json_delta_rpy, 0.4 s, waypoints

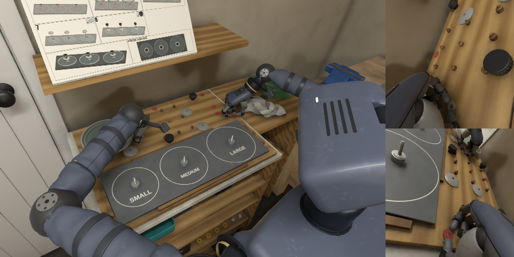R 562 -295 13, 0 0 -100, 37 93 0, 7, tips 18 31 106, 18 62 107, 7 43 71, -10 40 63, -21 39 58. L 646 90 15, 14 15 -98, -75 66 -1, 6, tips 18 -31 106, 18 -60 107, 7 -44 72, -10 -40 64, -21 -39 57. Base. Camera 11 306 671, 59 -43 -68, -54 -84 5

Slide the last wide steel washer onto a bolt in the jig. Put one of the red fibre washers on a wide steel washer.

{"right": {"position": {"x": -18.5, "y": 17.2, "z": 22.4}, "rotation": {"roll": -0.1, "pitch": 0.1, "yaw": 0.1}, "grip": 0.01, "thumb": {"thumb_x": -0.7, "thumb_y": 5.4, "thumb_z": -0.9}, "index": {"index_x": 0.5, "index_y": -7.7, "index_z": -0.8}, "middle": {"middle_x": 0.0, "middle_y": 0.0, "middle_z": -0.9}, "ring": {"ring_x": 0.1, "ring_y": -0.1, "ring_z": -0.6}, "little": {"little_x": 0.1, "little_y": 0.0, "little_z": -0.5}}, "left": {"position": {"x": -19.2, "y": 10.2, "z": 26.0}, "rotation": {"roll": 0.2, "pitch": 0.2, "yaw": 0.0}, "grip": 0.00, "thumb": {"thumb_x": -0.1, "thumb_y": -5.7, "thumb_z": -2.4}, "index": {"index_x": 0.9, "index_y": 6.3, "index_z": -1.9}, "middle": {"middle_x": 0.0, "middle_y": 0.0, "middle_z": -3.8}, "ring": {"ring_x": 0.0, "ring_y": 0.1, "ring_z": -3.8}, "little": {"little_x": 0.8, "little_y": -0.5, "little_z": -3.5}}, "base": {"forward": 0.1, "left": 0.0, "turn_left": 0.0}}
